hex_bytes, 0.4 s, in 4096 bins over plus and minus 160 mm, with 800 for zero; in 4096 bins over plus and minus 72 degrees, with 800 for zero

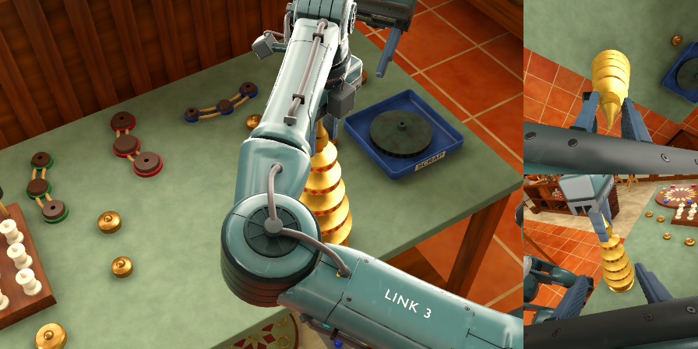R 113 605 719, -37 50 -78, -90 0 43, 70. L 50 631 588, 0 100 0, 71 0 70, 35. Base. Camera 891, -4 77 64, 100 5 0

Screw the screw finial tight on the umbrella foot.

8008008008008008005E18028028077FD7FF30BAFA800800800
